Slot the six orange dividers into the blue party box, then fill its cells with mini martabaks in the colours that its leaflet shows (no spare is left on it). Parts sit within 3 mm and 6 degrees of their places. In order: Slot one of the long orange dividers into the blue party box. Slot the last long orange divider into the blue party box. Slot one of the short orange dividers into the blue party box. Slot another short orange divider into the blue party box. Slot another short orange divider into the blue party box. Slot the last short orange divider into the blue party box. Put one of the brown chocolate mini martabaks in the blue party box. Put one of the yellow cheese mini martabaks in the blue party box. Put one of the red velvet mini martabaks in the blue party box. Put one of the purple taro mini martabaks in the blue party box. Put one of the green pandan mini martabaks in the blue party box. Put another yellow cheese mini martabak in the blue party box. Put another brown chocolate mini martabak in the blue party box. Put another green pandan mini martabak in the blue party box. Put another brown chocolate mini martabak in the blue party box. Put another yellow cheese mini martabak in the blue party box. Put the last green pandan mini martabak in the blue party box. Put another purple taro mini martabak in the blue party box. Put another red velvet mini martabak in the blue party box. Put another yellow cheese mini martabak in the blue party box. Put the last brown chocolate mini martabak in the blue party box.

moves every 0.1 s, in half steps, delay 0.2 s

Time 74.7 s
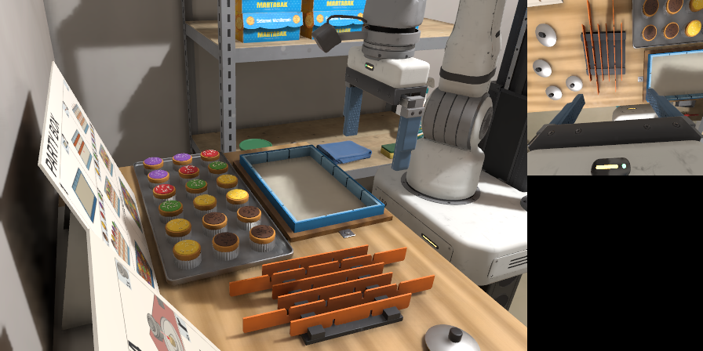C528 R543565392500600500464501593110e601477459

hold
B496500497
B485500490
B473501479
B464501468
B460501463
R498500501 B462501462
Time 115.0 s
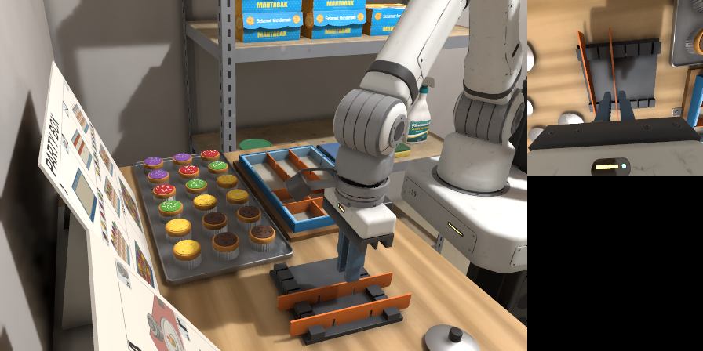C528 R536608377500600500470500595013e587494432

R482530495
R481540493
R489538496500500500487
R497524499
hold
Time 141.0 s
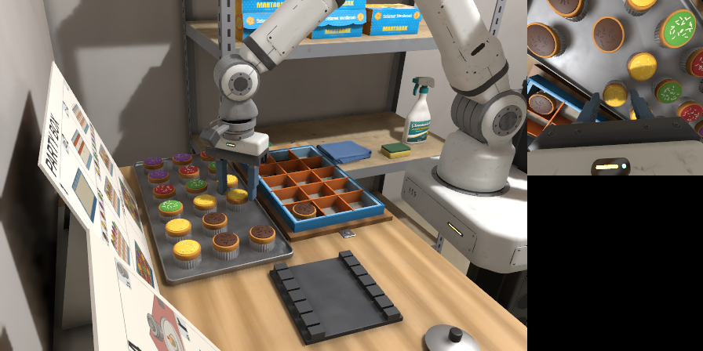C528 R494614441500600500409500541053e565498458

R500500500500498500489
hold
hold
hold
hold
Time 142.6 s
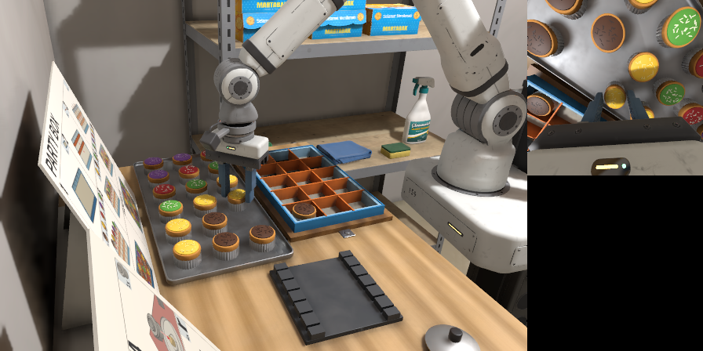C528 R494615442500600500409500540041e565498459

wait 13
R500482500
R500462500
R504448500
R516446501
R543454502
R572470503
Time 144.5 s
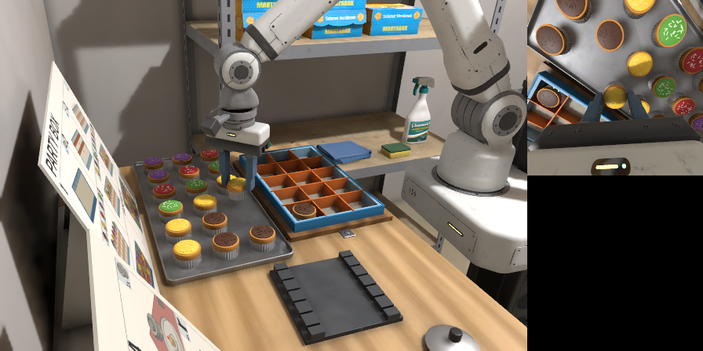C528 R495605442500600500409500540041e570494460

R594488502
R600502501500500500500
R583518502
R559532503
R529540501
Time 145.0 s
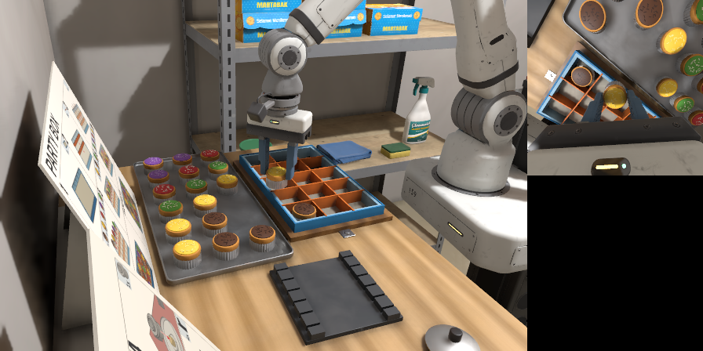C528 R517603442499600500409499541041e587485462

R511538499
R500524500
hold
R500500500
hold
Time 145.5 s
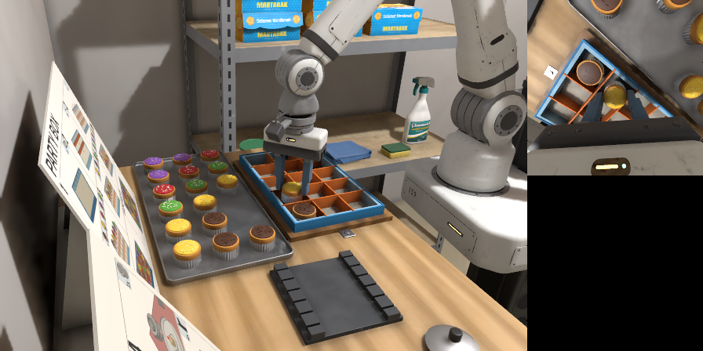C528 R521610442500600500409500541041e585486461

hold
R500508500
R499514498
R499512498
R499504498500500500511
R500500500
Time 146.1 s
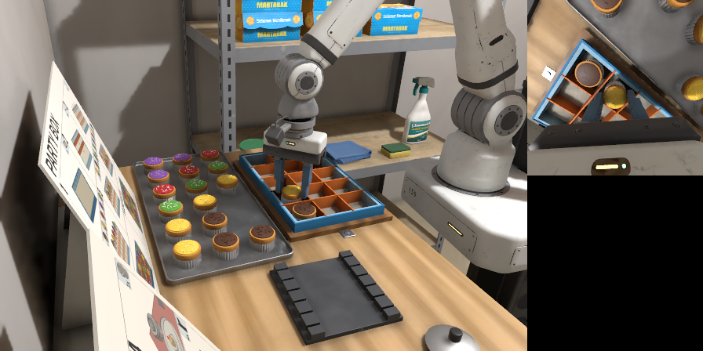C528 R521613442500600500409500541041e583487460

hold
hold
R500498500
R498484501
R493468503
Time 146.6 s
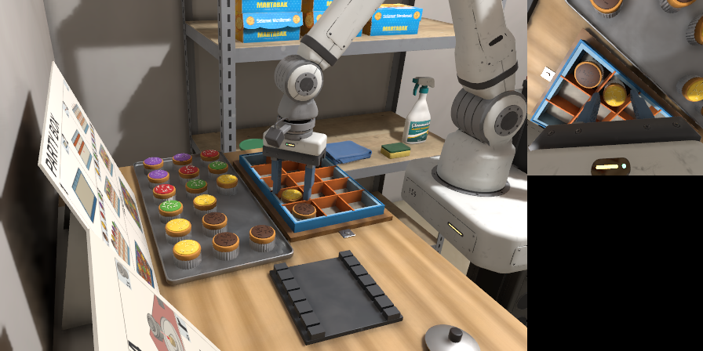C528 R521613442500600500409500541052e583487460

R469464515
R444468527
R419478539
R405484543
R400490546
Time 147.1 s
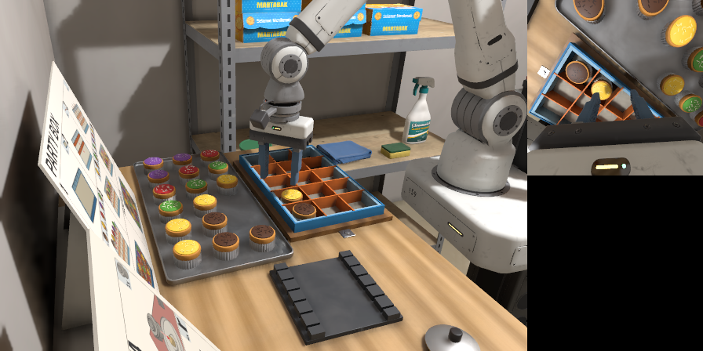C528 R510605447500600500409500541052e581488463

R400496546
R400500546
R398504546
R402508545
R411510540
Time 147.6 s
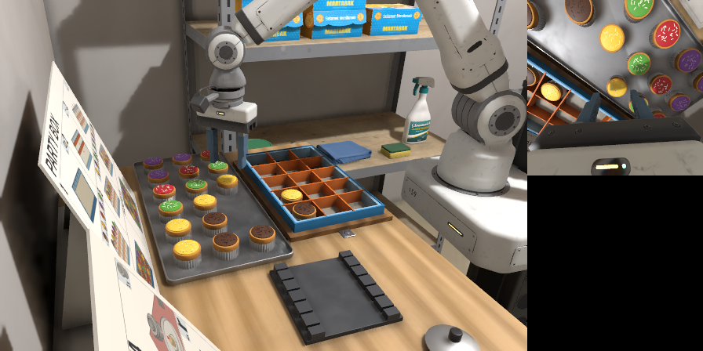C528 R483604459501600500409501540052e563498467

R433512532
R455514522
R478508510
hold
R500500500
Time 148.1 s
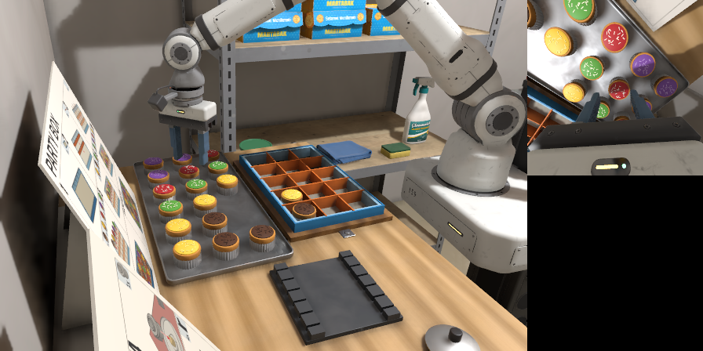C528 R467607467501600500409501540052e551509470

hold
hold
R499502503
R496506506
R496516506
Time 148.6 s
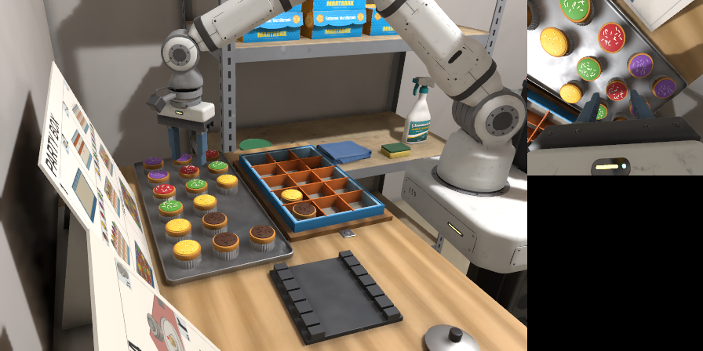C528 R467607467500600500409500540052e551509470

R499526503
R501532502
R500530500
R500518500
R502506499
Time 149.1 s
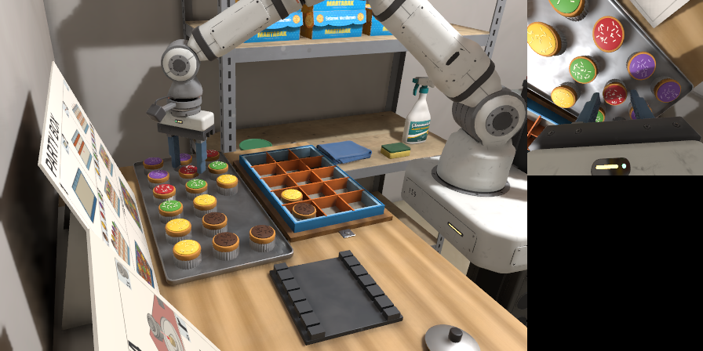C528 R466614468500600500409500540052e549512470

hold
R500500500
R500500500500502500489
hold
hold
hold
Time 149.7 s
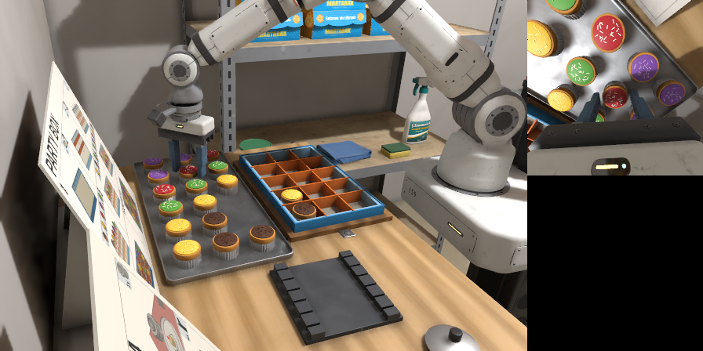C528 R466615467500600500409500541050e549512470

hold
hold
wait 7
R500482500
R502462499
R506448499
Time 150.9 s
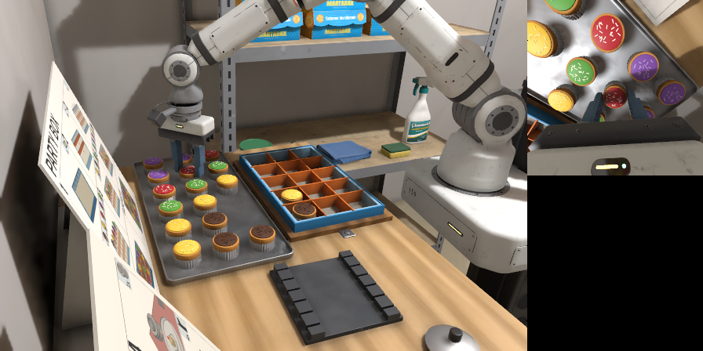C528 R466614467500600500409500541042e549512470

R514448498
R541458489
R571472482
R593482478
R602490476
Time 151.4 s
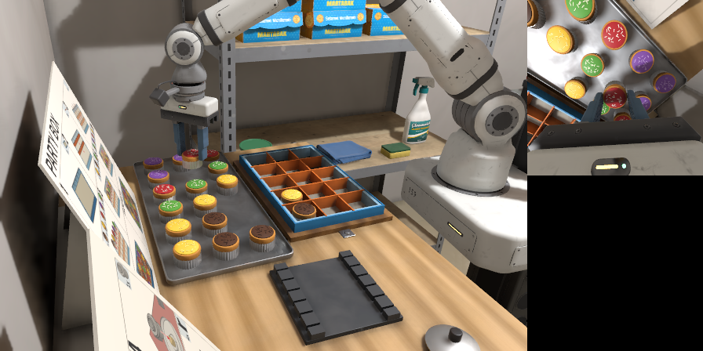C528 R472603466500600500409500541042e558502470

R606494476
R607500473
R607506473
R602512476
R582520481
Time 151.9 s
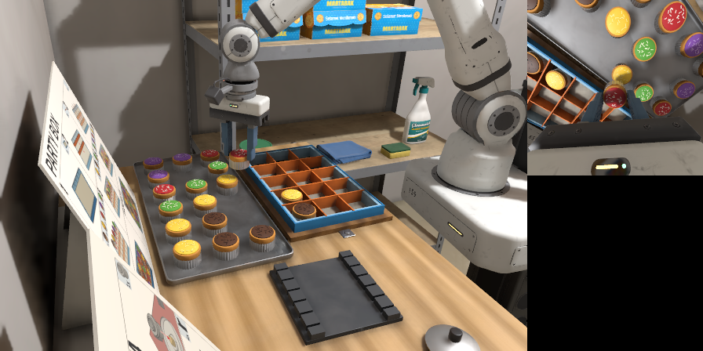C528 R500601459500600500409500541042e578489467

R558528486
R530534492
R510536497500498500500
R500524500
hold
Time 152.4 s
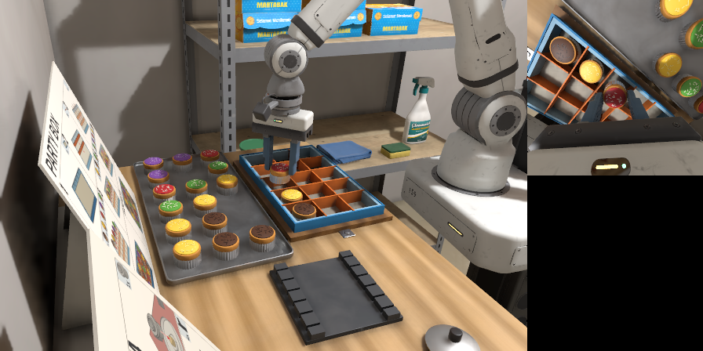C528 R516608456500600500409500541042e583486466

hold
hold
hold
R500500500
R500504500
R499512503
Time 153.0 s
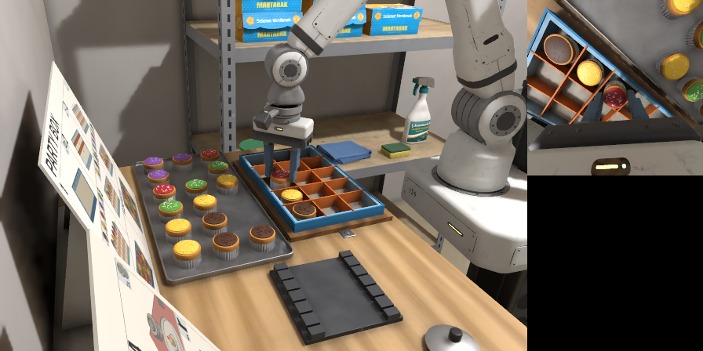C528 R516610456500600500409500541042e582487466

R499514503
hold
R500502500500500500511
hold
hold
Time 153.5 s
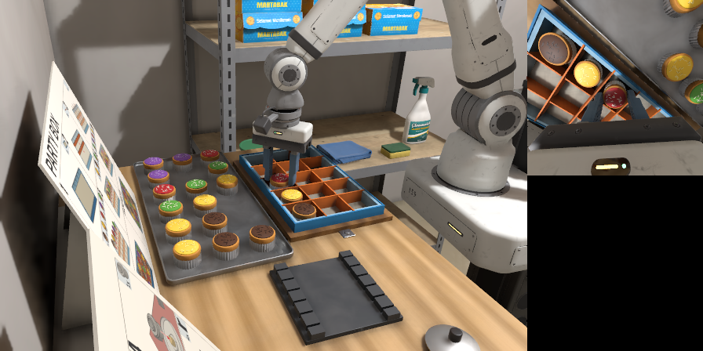C528 R516613456500600500409500541042e581487466

hold
R502500499
hold
R500490500
R496474502
R481466511
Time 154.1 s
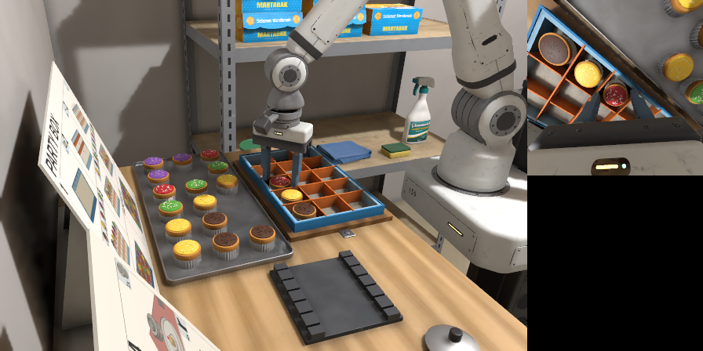C528 R516612456500600500409500541053e581487466

R454466524
R427474537
R409480546
R400488550
R398494551500502500500
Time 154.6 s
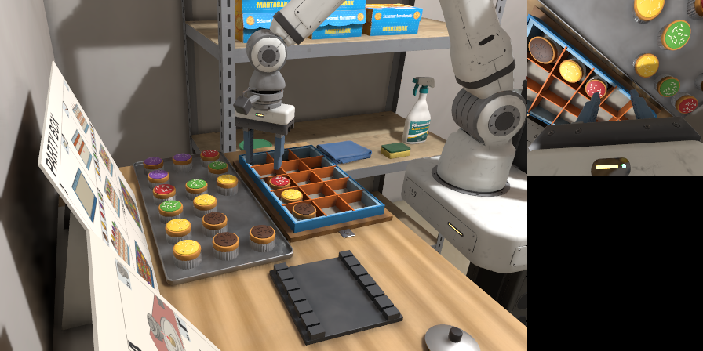C528 R501604463500600500409500540053e576490469

R398498551
R399500553
R401506552
R403510548
R418514541
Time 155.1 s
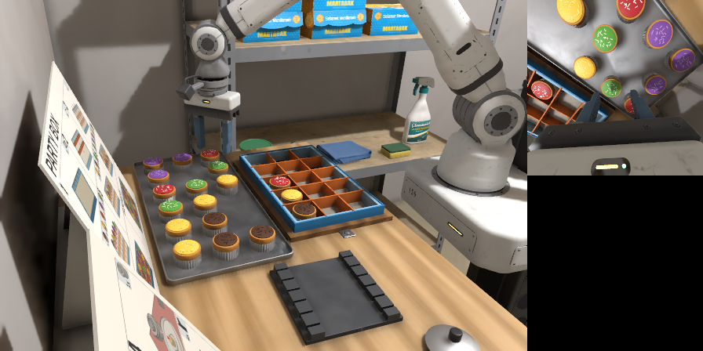C528 R472604478501600500409501541053e557503475

R441514530
R466512516
hold
R496500502
hold
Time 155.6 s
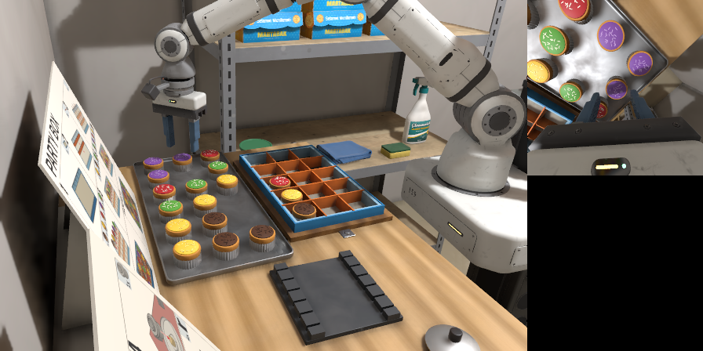C528 R461607483500600500409500541053e547514478

hold
R500516500
R500532500
R500538500
R500530500
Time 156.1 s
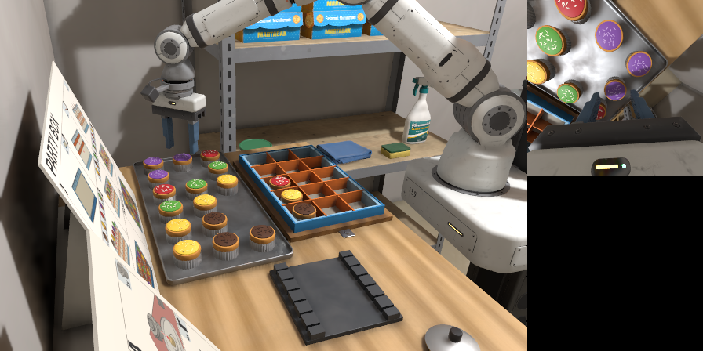C528 R460610483500600500409500541053e546515478

R500516500
R500508500
R500502500
hold
R500498500500500500489
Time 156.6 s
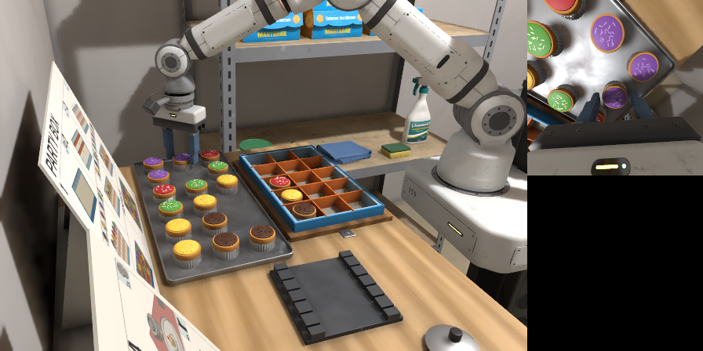C528 R460615483500600500409500541053e545517478

hold
hold
hold
hold
hold
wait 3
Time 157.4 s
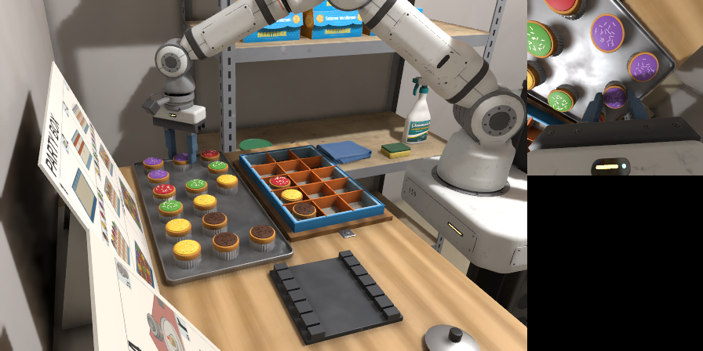C528 R460615483500600500409500541042e545517478

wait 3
R500482500
R503462501
R506448499
R516448497
R542458486
R572470479
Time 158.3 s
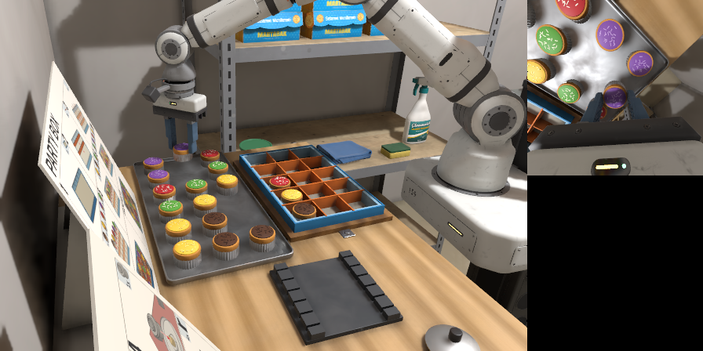C528 R462605483500600500409500541042e549512478

R594482473
R603490471
R607496469
R610500470
R607506469
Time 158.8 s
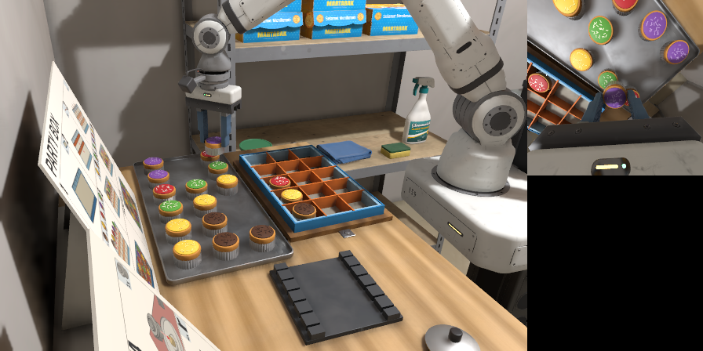C528 R486601476499600500409499541042e567496474

R602512471
R582520476
R560526482
R531534492
R510536497
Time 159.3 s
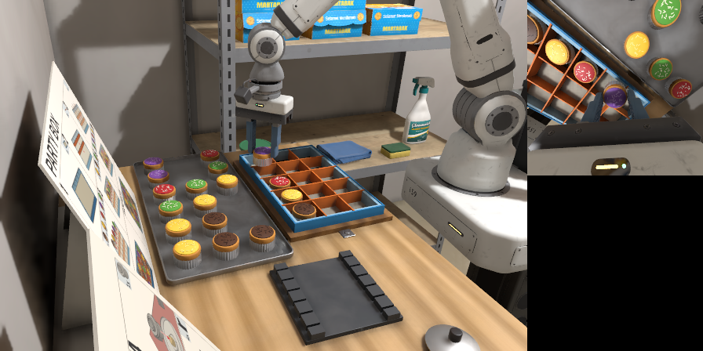C528 R509605470499600500409499541042e581487471

R500526500
hold
hold
hold
R500506500
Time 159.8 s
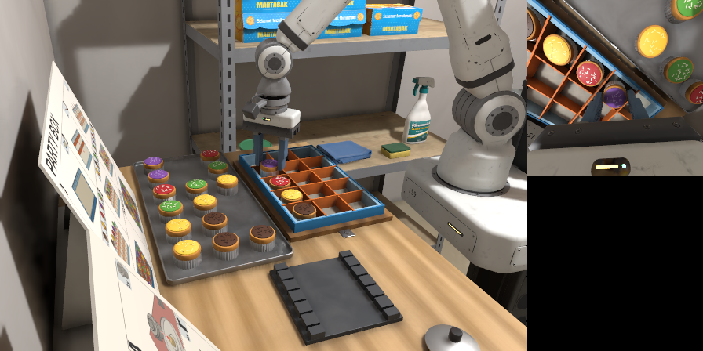C528 R511610469500600500409500541042e579488471

R501514502
R501512502
R498506501500500500511
hold
R500500500
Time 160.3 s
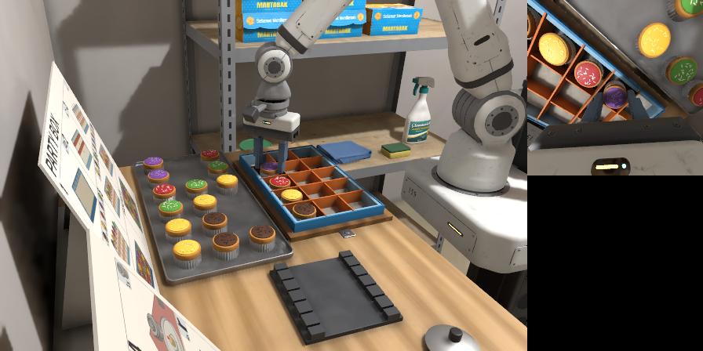C528 R510613470500600500409500541045e577489471

hold
R500496500
R500484500
R496470500
R478462504
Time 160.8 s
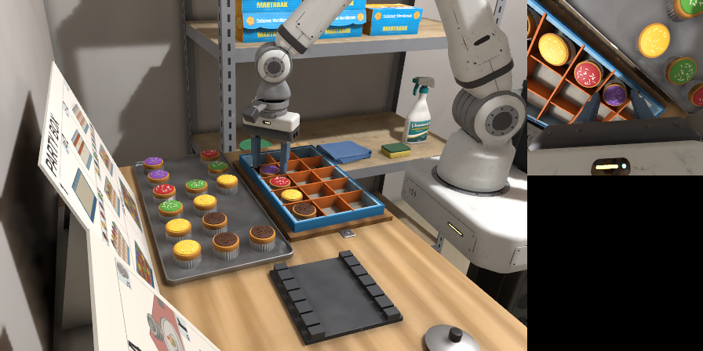C528 R510611470500600500409500541053e578488471

R452464507
R427474510
R411484514
R407498513
R415508512
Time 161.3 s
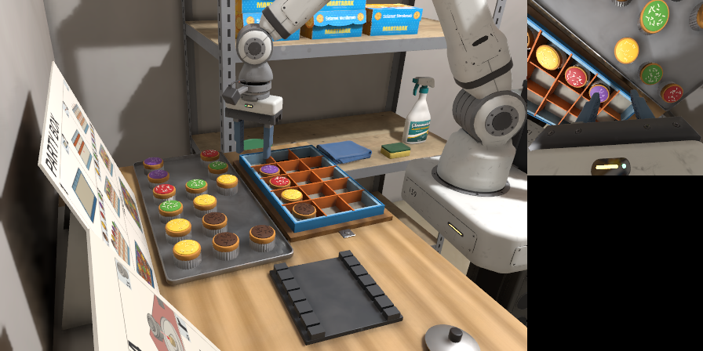C528 R494603472500600500409500541053e573492472

R437516508
R461518506
R482512504
hold
hold
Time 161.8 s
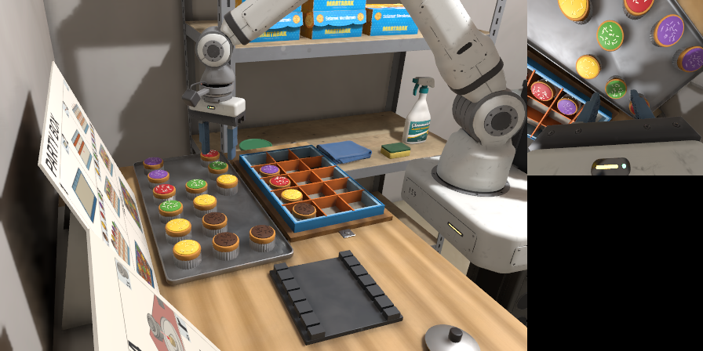C528 R482607474500600500409500541053e561500473

hold
R502516499
R502532499
R502536499
R502530499
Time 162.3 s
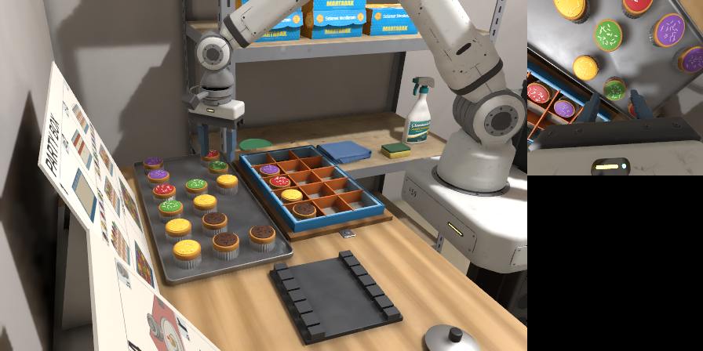C528 R482610474500600500409500541053e560501473

R500518500
hold
R500500500
R500500500500500500489
R500500500
hold
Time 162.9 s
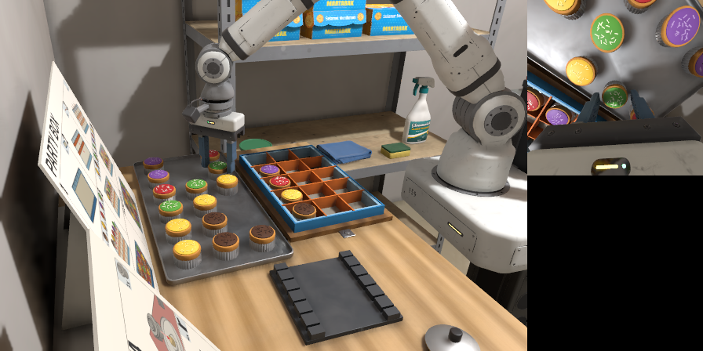C528 R482615473500600500409500541053e558502473

hold
R500498500500500500497
hold
hold
hold
hold
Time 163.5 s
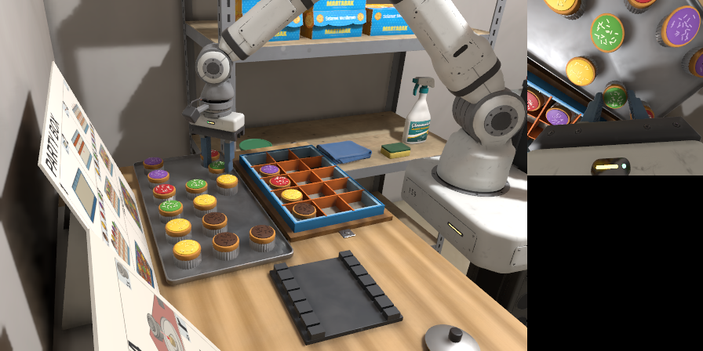C528 R482614473500600500409500541041e558502473

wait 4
R500482500
R500464500
R505448502
R513446505
R536454514
R563470525
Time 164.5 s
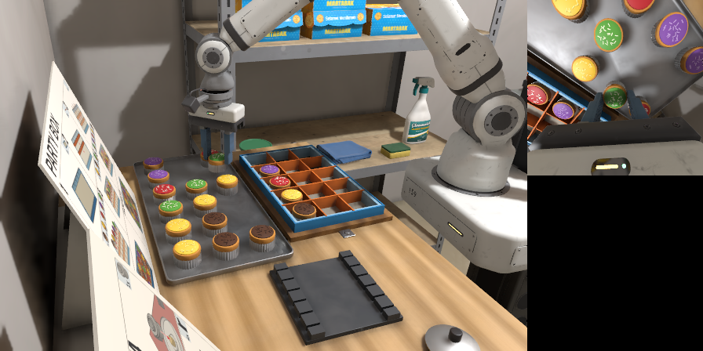C528 R482607474500600500409500541041e563498473

R584488533
R590502535
R574518529500498500500
R552532520
R525540510
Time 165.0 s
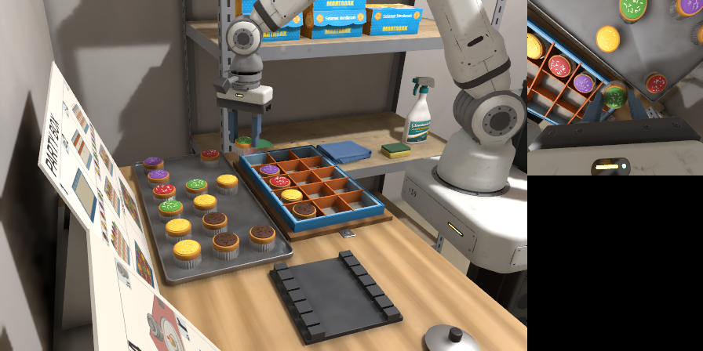C528 R501602481500600500409500541041e577489476

R508538503
R500524500
hold
hold
hold
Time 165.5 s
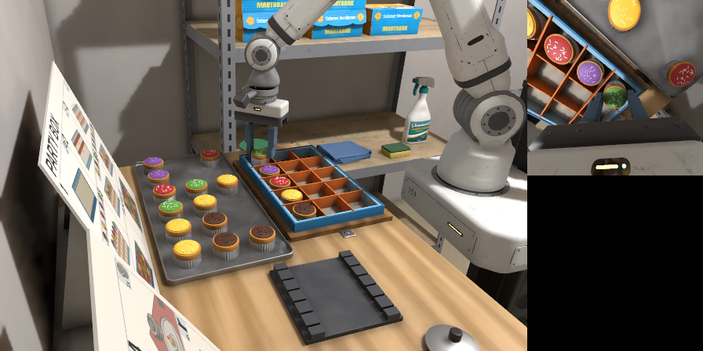C528 R505610483500600500409500540041e575490477

R500508500
R500514500
R500512500
R500506500500500500511
hold
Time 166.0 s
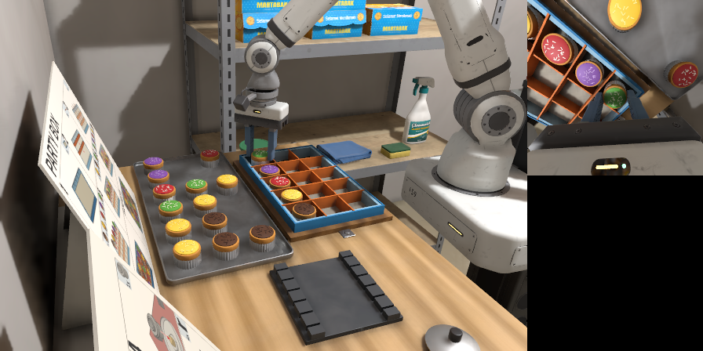C528 R505612483500600500409500540041e574491477

hold
hold
R500496500
R500484500
R496468497
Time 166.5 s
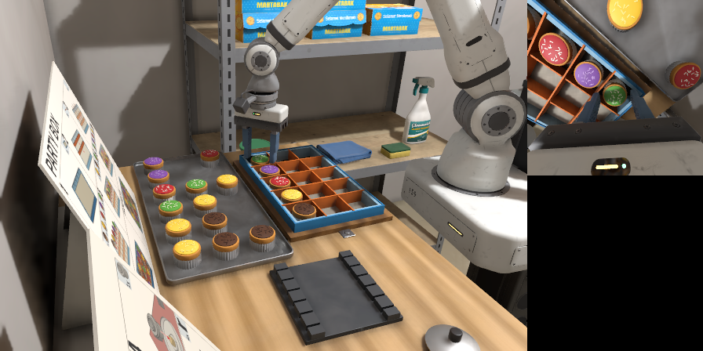C528 R505613483500600500409500540052e574491477

R485460478
R470464457
R456474437
R446486424
R444500420
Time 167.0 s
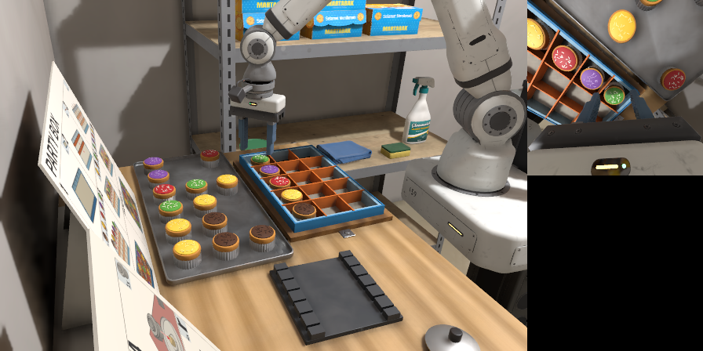C528 R501605477500600500409500540052e575490474

R449508427
R463514445
R476516465
R488512484
hold
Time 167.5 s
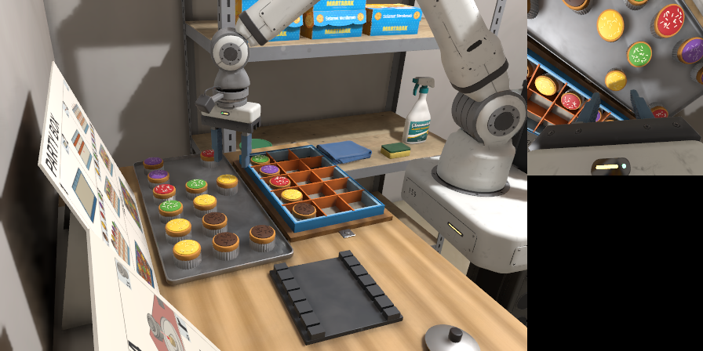C528 R488606458500600500409500540052e566496466

hold
hold
hold
R502516499
R502532499
R500538500
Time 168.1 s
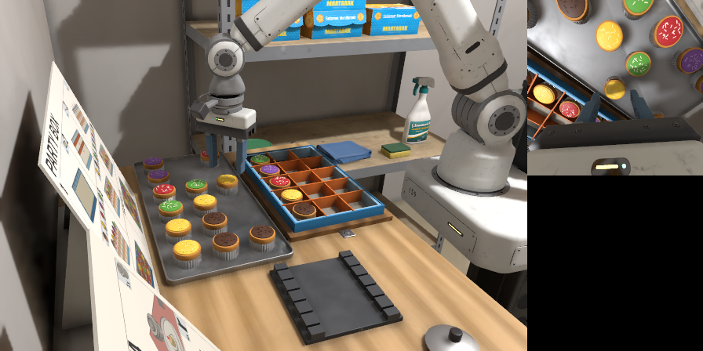C528 R488607458500600500409500540052e565497466

R500530500
R502518499
hold
hold
R500500500500502500489
